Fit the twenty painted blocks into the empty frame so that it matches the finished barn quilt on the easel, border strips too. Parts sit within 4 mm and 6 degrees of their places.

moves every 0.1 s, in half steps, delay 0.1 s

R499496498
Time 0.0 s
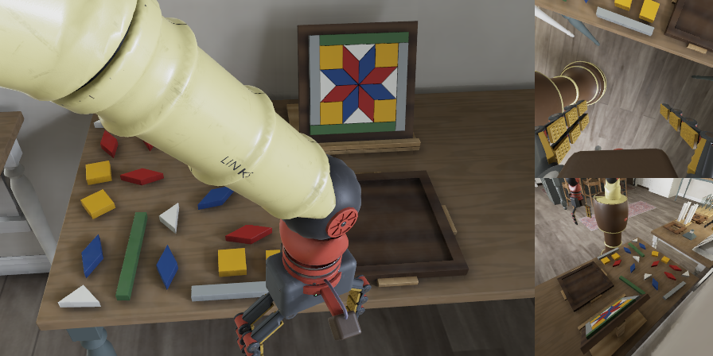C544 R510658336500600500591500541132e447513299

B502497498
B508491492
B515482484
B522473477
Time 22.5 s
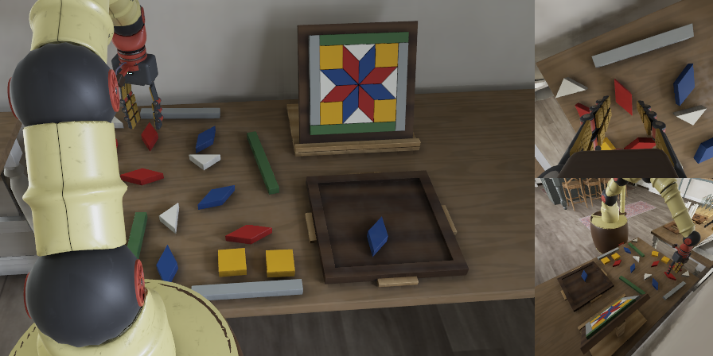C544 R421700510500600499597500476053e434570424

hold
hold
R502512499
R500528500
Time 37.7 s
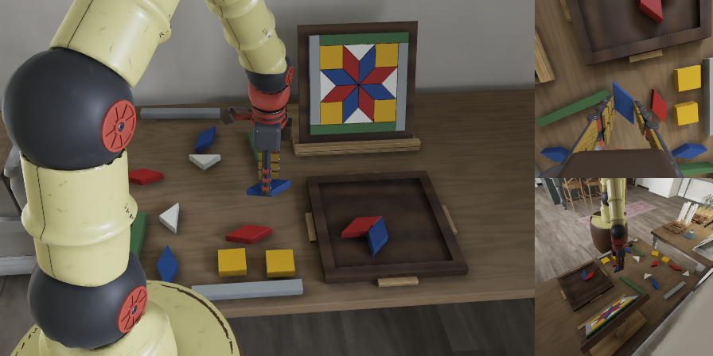C544 R501696451499600501487500401038e474544391

R600500481499536496500
R600502481499536496500
R600504481500534497500
R597506481500534497500
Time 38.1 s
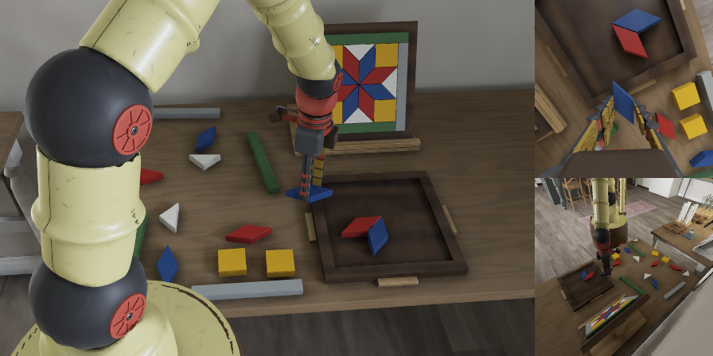C544 R520696447499600500465500406038e485547390

R590506481500534497500
R574504484500530497500
R555504489500524497500
R531502493499514498500
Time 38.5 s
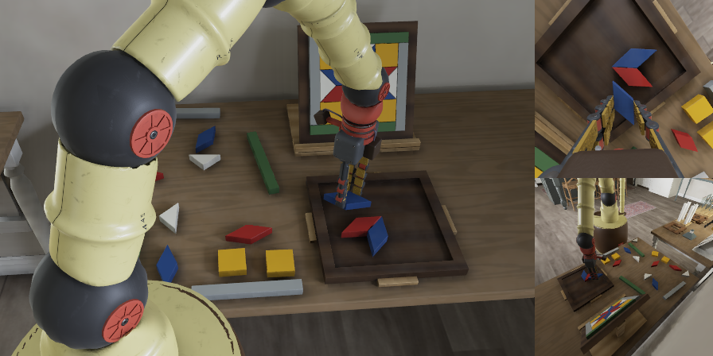C544 R542698443500600500440500420038e495552389

R515498496499506498500
hold
hold
hold
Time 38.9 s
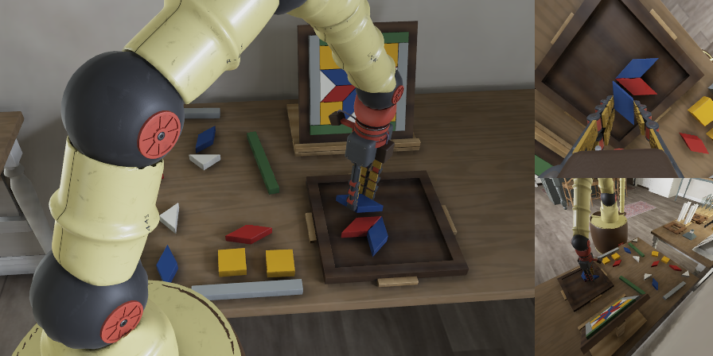C544 R547699443500600500435500424038e498553389

hold
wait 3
R496496498
hold
hold
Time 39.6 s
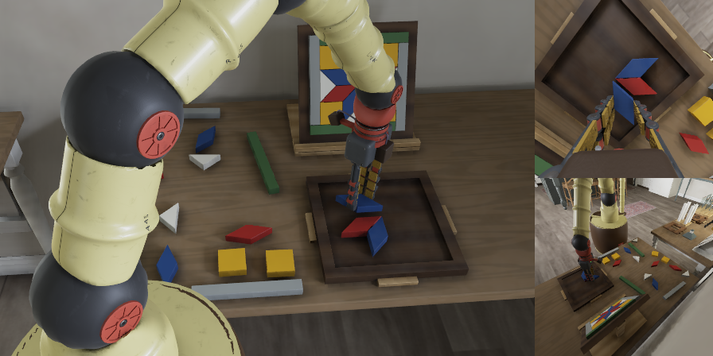C544 R547699443500600500435500424038e498553389

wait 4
R499500498
R499508498
R499520498
R500528497
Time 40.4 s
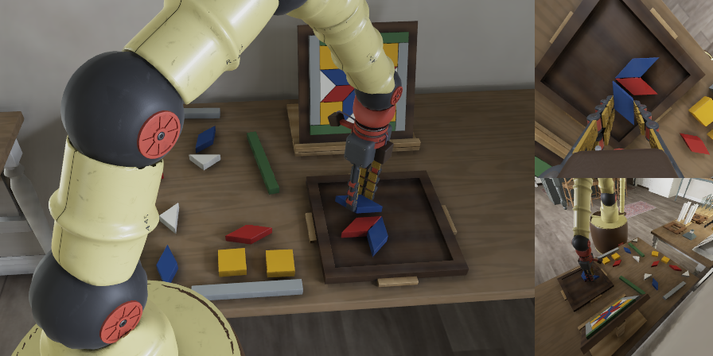C544 R547700443500600500435500424038e498554389

R499524496
R499514496
R499502496503502500500
R498498494
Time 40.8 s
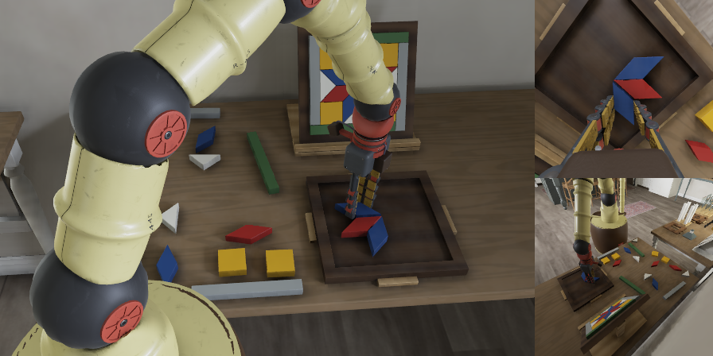C544 R547706443500600500435500424038e500557391

R498498494500500500500
R499500496500500500510
R499498498500500500506
hold
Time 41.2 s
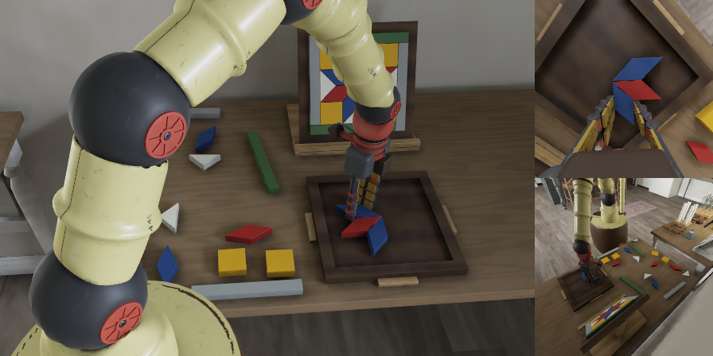C544 R547706442500600500435500424038e500557391

hold
hold
hold
hold
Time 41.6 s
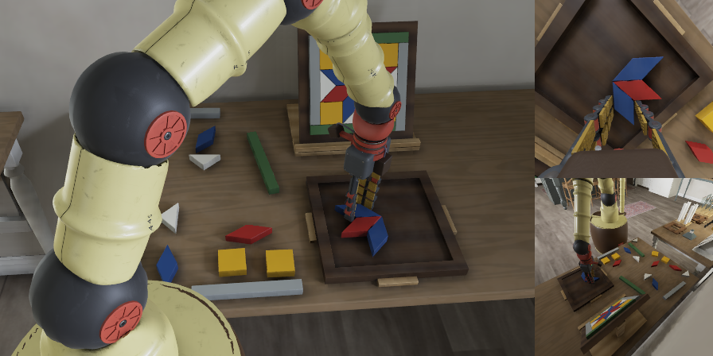C544 R547706442500600500435500424044e500557391

hold
R497486497
R496476498
R484466503500498500500
R467464506500496500509
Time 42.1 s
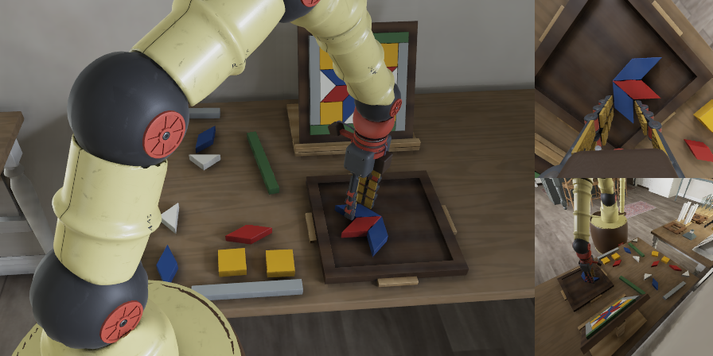C544 R547704442500600500435500424044e500556390

R442470514500494500500
R417480518500492500500
R401488524500492500500
R394492524500492500500
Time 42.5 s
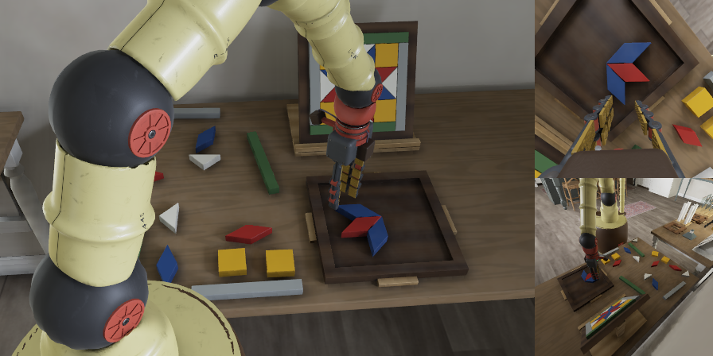C544 R535699445500600500438500422046e492550389

R391496524500490500500
R391496524501490502500
R389498525500490503500
R390498527500490503500
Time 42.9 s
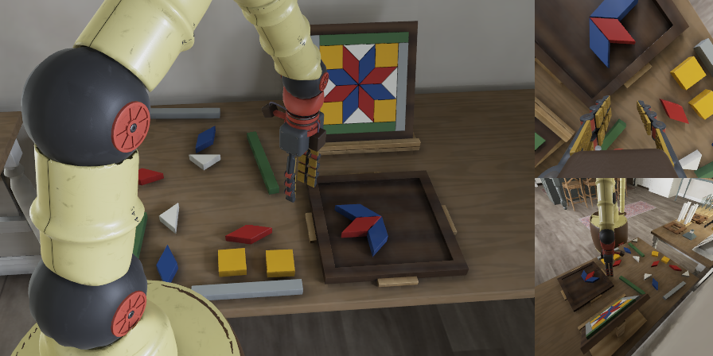C544 R515698450501600500443501418053e480547392

R390498527500492503500
R391496524501492502500
R391496524501490502500
R389496525501490502500
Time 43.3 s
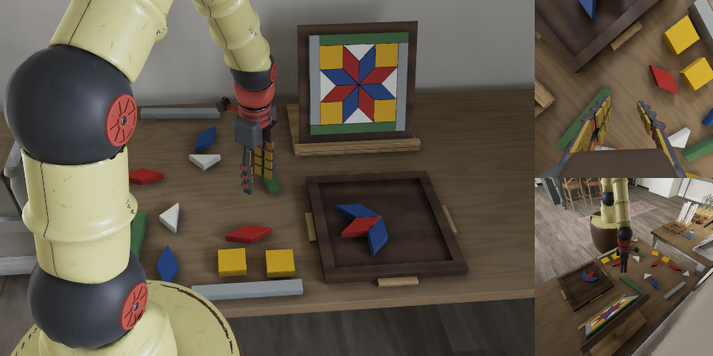C544 R492698456501600500448500414053e468546395

R390498527500490503500
R390498527500490503500
R390498527501492502500
R390498527501492502500
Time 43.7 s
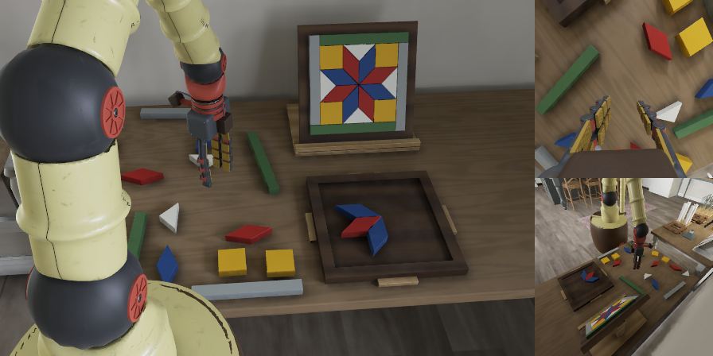C544 R465698462501600500456500410053e456546398

R392498525500490503500
R393500527500490503500
R396504527501490502500
R404504524501490502500
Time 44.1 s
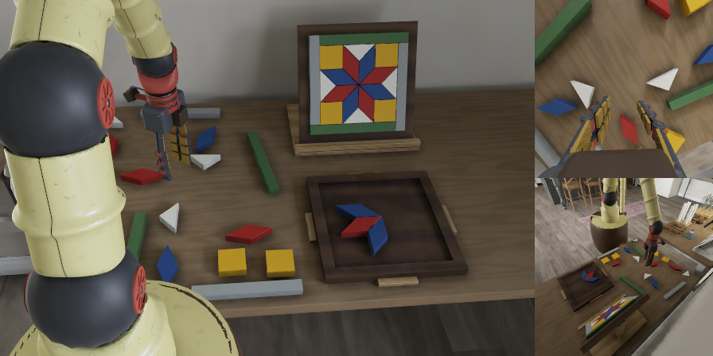C544 R445698467501600500461500408053e444547401

R420504518500492503500
R442502514500494503500
R466500509
R485498504501498502500
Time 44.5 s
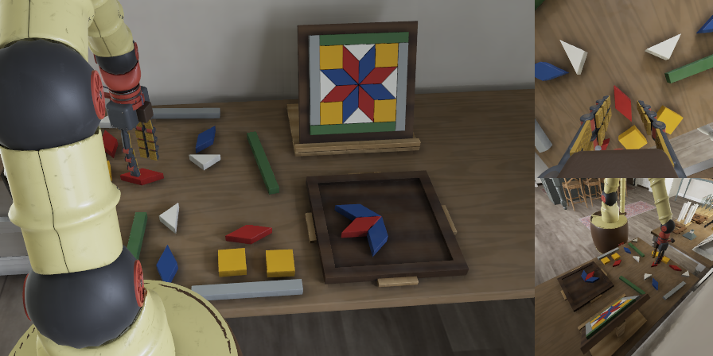C544 R424700472501600499468500405053e435551404

hold
hold
hold
hold
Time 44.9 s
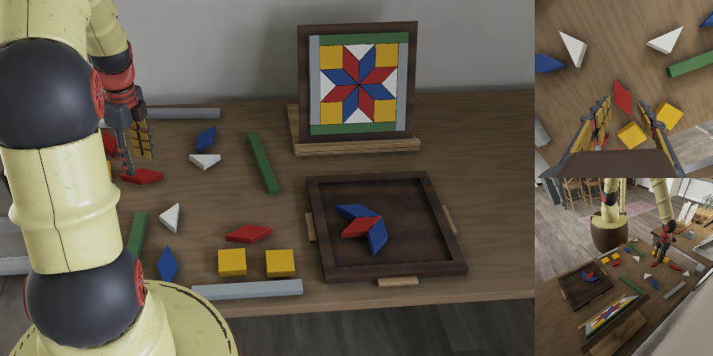C544 R422700473501600500468500405053e434551405

hold
hold
hold
R506496498
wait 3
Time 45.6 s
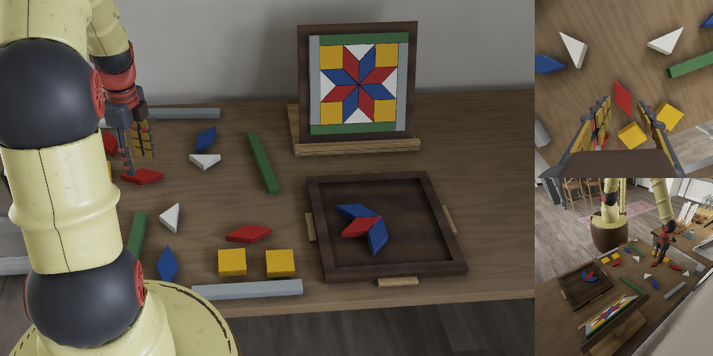C544 R422700473500600500468500405053e434551405

R501512502
R500528503501502502500
R500538503
R501534502
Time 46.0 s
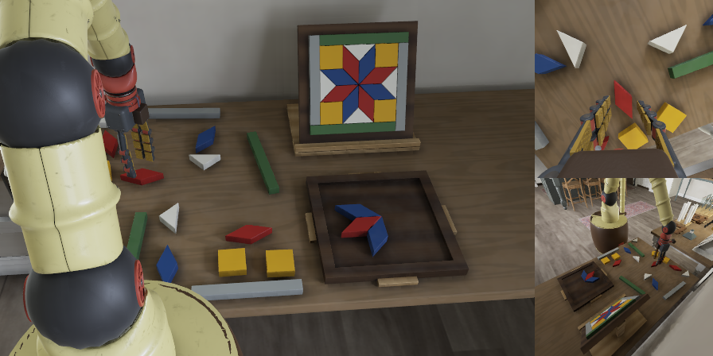C544 R422703473500600500468500405053e434553407

R502520499500500500500
R502508496
hold
R502498499
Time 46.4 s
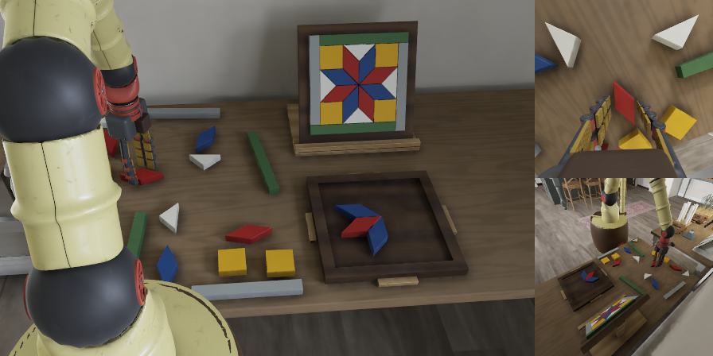C544 R422709474500600500468500405053e434557409

hold
R502498499500500500479
hold
hold
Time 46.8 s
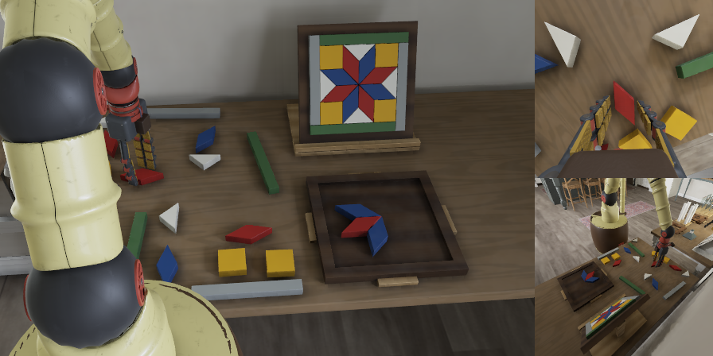C544 R422709474500600500468500405053e434557410

hold
hold
hold
hold
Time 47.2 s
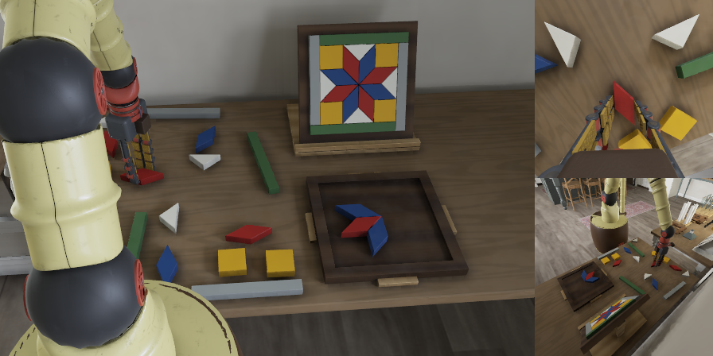C544 R422709474500600500468500405039e433557409

hold
hold
R503496497500500500493
R503488497
R502472499
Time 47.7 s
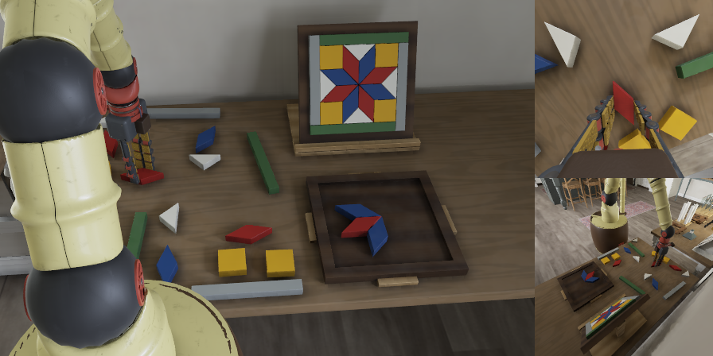C544 R422709474500600500468500405038e434557409

R503456497
R507446497
R523448494500506500500
R547458491500512500500
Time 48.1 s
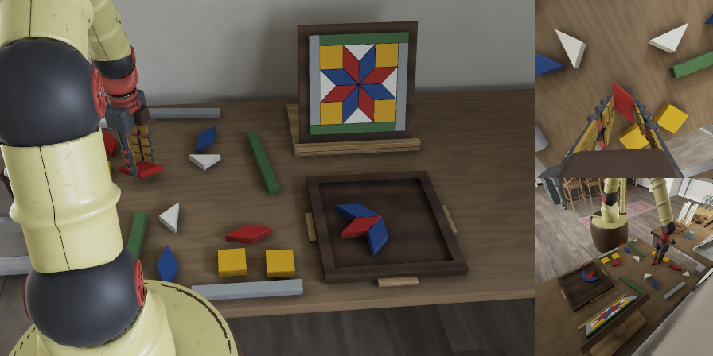C544 R422702474500600500468500405038e434552406

R573474485498520501504
R594488483498524501500
R607496480500526500500
R610498478500526497500
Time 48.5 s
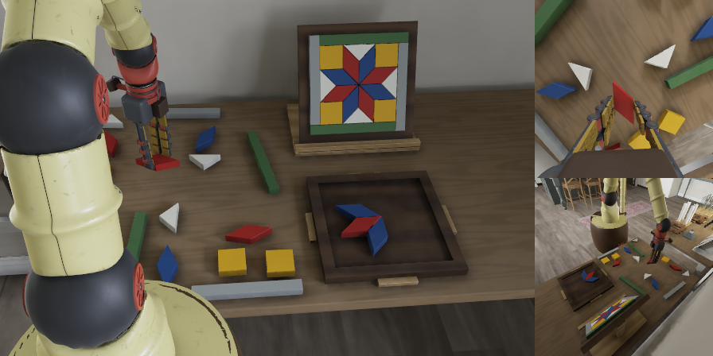C544 R437696471499600500455500411038e442547402

R610496478500526497500
R610496478499528498500
R612498479499528498500
R610496480500526497500
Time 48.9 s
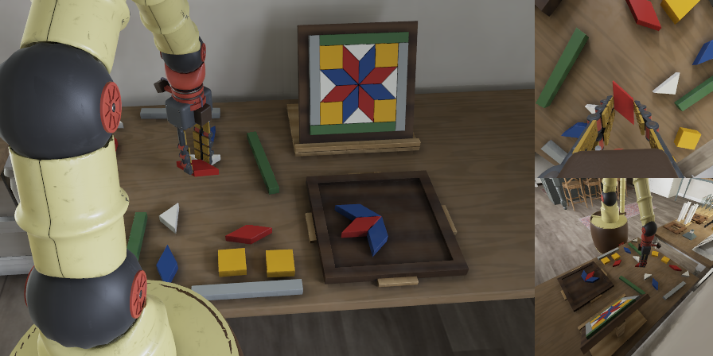C544 R460696467499600500438499421038e454546399

R610496480500526497500
R612496479500528497500
R612498479500528497500
R609498479500526497500
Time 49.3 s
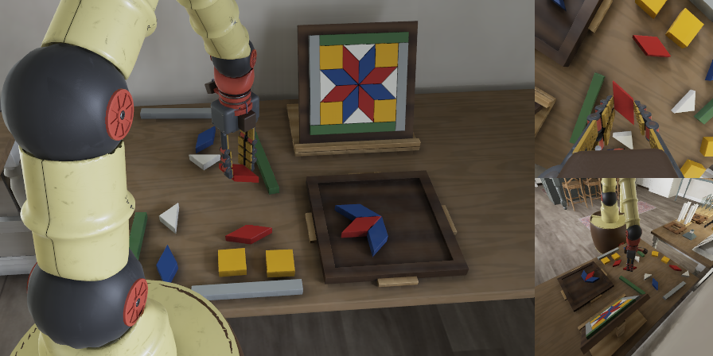C544 R481696463499600500425499433038e466546397

R609498479500526497500
R610496480500526497500
R610496480500526497500
R609498479499528498500
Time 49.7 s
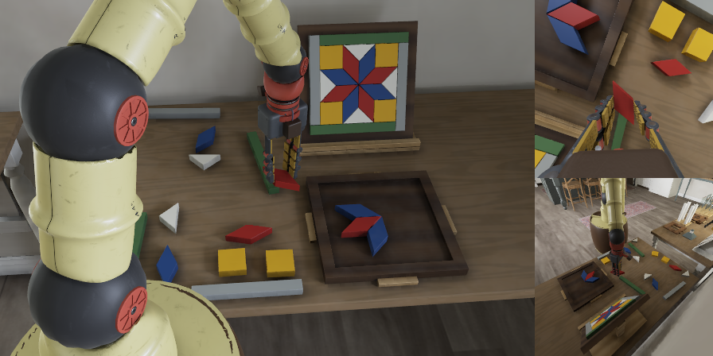C544 R508696459499600500412500452038e478548395

R609498479499528498500
R609502479500526497500
R606504481500526497500
R602506480500526497500
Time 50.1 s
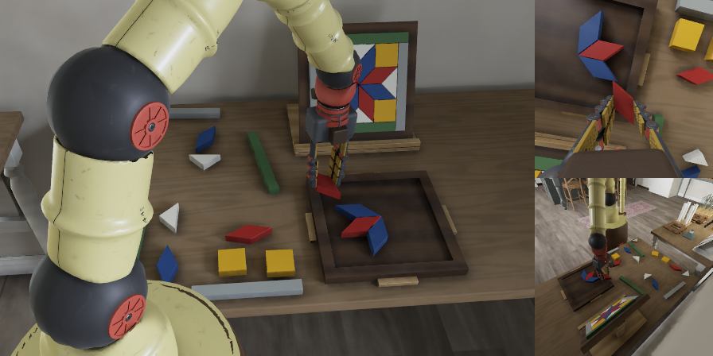C544 R532697455499600500404499471038e490552394

R589506482500524497500
R571504486500520497500
R547500491500516497500
R523498494500510497500
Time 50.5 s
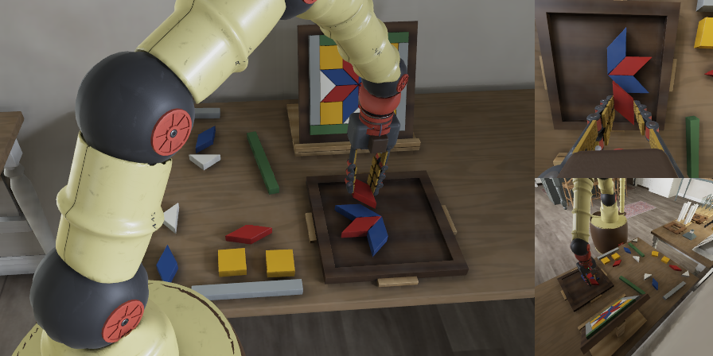C544 R551699451499600500401499488038e501557393

R507498497
hold
hold
hold
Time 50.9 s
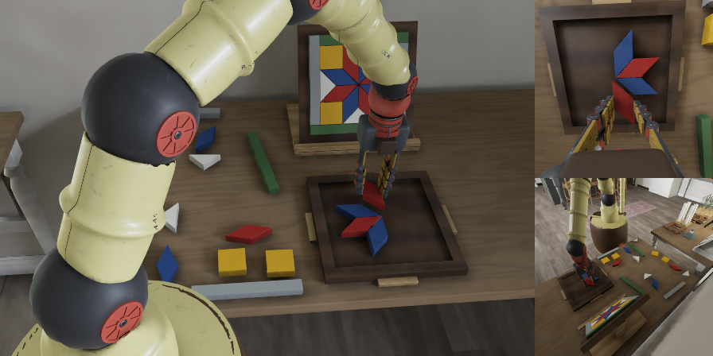C544 R555699450500600500400500493038e502558393

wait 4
R493494498
hold
hold
hold
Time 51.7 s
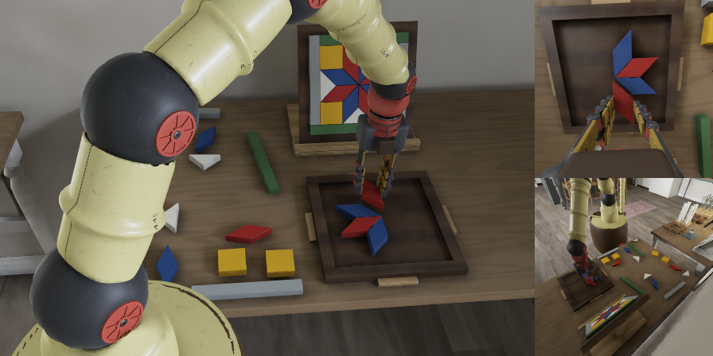C544 R554699451501600500400501493038e502558392

hold
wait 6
R499502498
R500510497498498501500
R500520497
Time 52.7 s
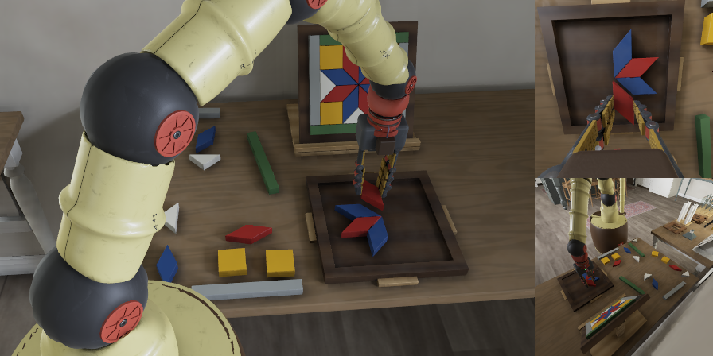C544 R554699451500600500400500493038e502558393

R500526500
R499522498
R496514495
R496504495
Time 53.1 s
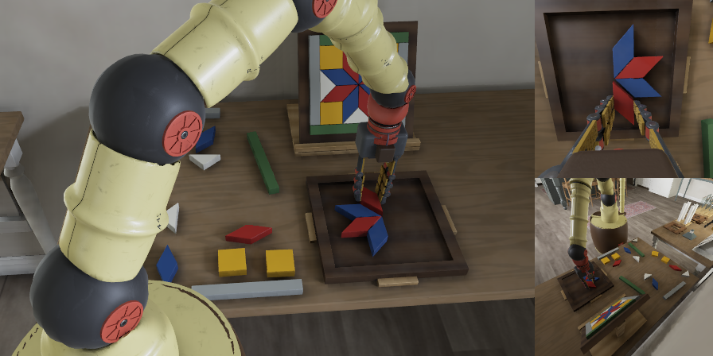C544 R555705451500600499400499492038e504562395

R495498494
R496496495
R497498497502500499510
R499498498500500500506
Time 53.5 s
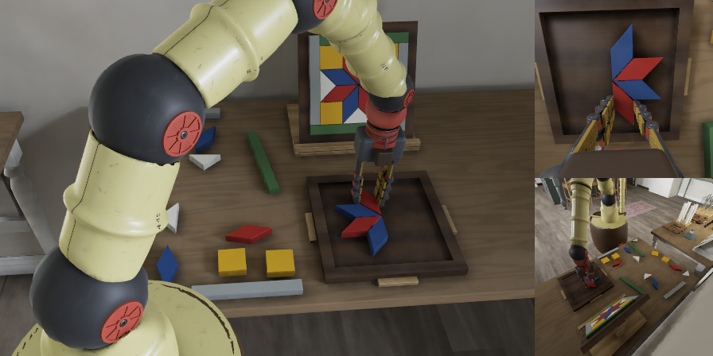C544 R554706450500600500400500492038e504562394

hold
R499496498
hold
hold
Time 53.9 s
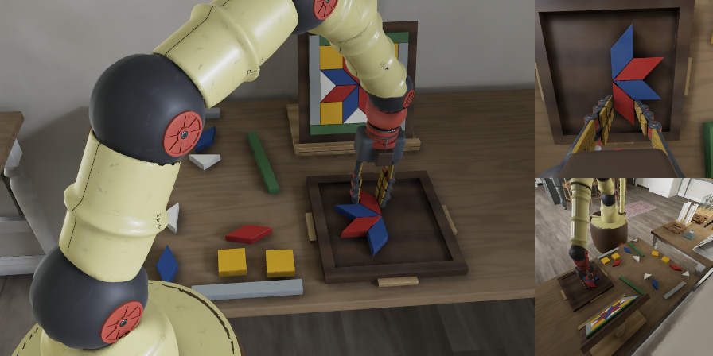C544 R554706450500600499400500492048e504562395

hold
hold
R499486498
R495476497
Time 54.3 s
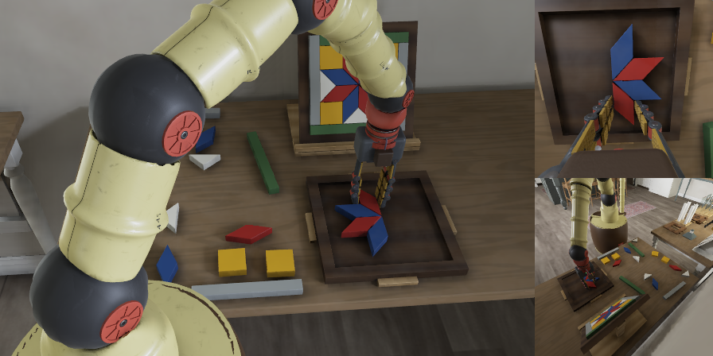C544 R554706450500600499400500492044e504562395

R487468490
R475466479500500500525
R455470464
R437478448500502500500
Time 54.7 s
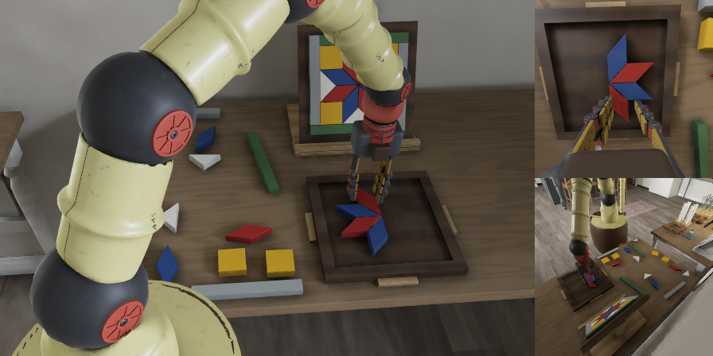C544 R551700447500600500400500492044e501557392

R424488438
R419494434
R418498433
R419498432500502500500
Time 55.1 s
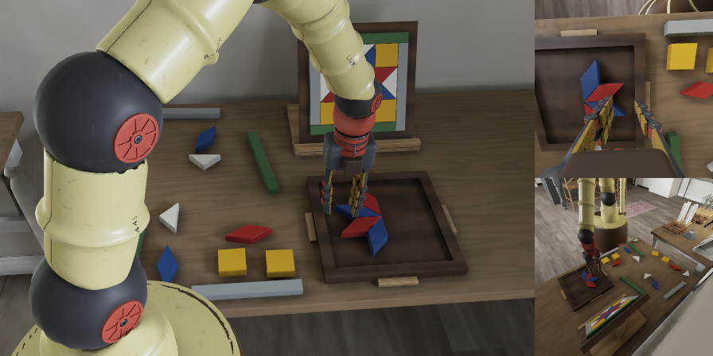C544 R534698434500600500400500492044e492548385

R419500432
R418502433
R420502436498502501500
R425504439
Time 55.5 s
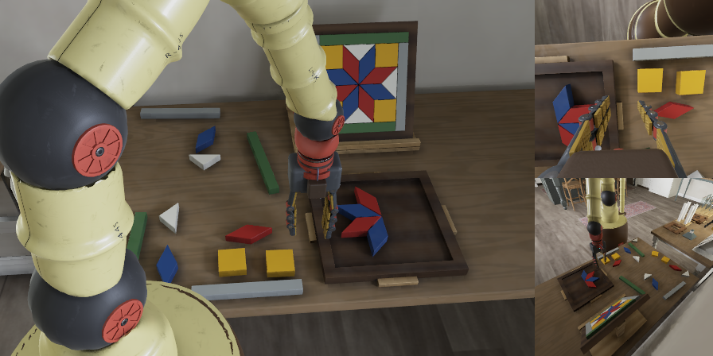C544 R517699420501600501400501494060e483541377

R439504449
R453502461
R473500476
R486500486
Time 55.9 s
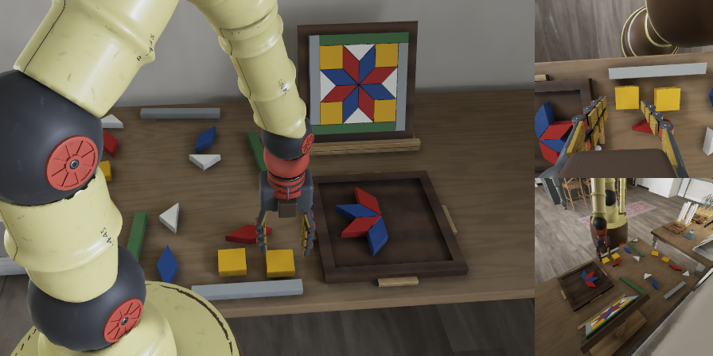C544 R506700411501600500400501494069e476538372

hold
hold
hold
hold
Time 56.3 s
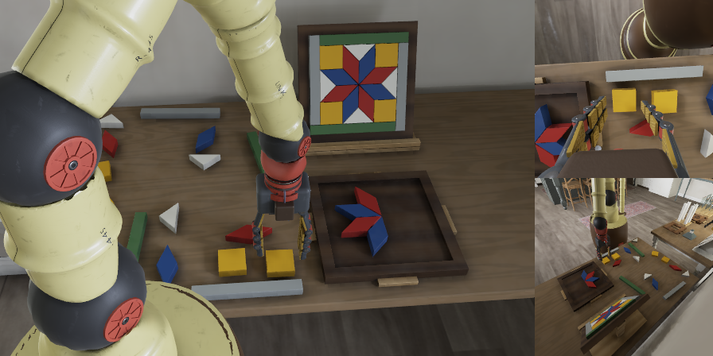C544 R505700409500600500400500494069e476537371

hold
R497510500
R496526501500502500500
R497534503
R498530501
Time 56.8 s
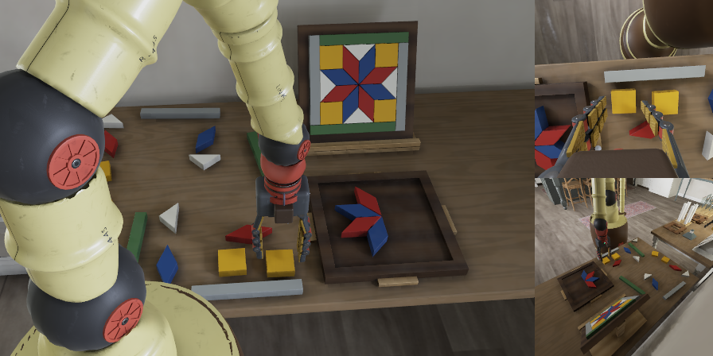C544 R504703409500600500400500495069e477539374

R497520497
R497508497
hold
hold
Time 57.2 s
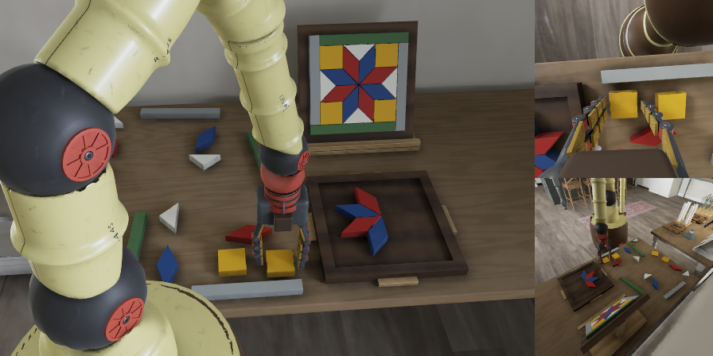C544 R504709410500600500400500495069e480543377

R499496498500500500479
hold
hold
R499498498
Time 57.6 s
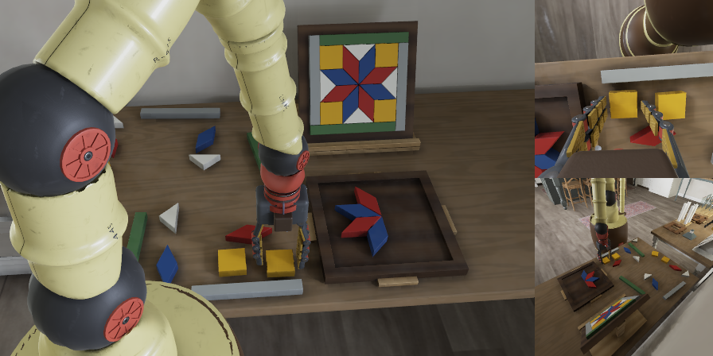C544 R504709410500600500400500495069e480543377

hold
hold
hold
hold
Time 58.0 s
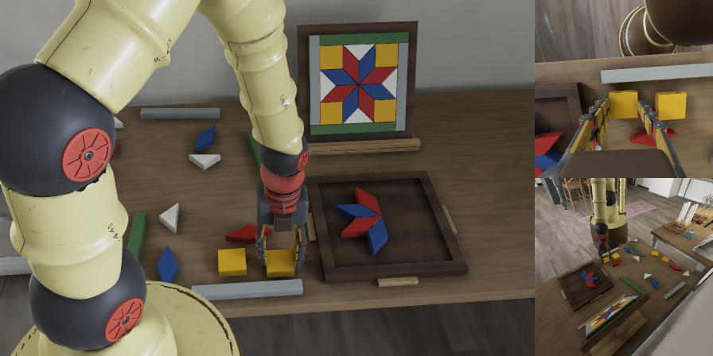C544 R504709410500600500400500495055e480543377

R499494498500500500493
R499480498
R499464498
R502452499
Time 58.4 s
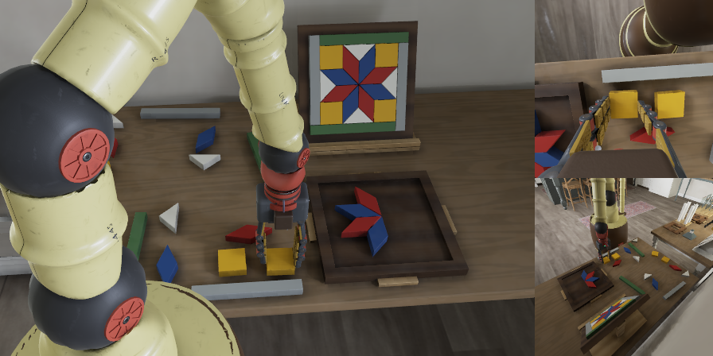C544 R504706410500600500400500495054e479542376

R506448498
R525454503
R545468508500498500500
R565484514
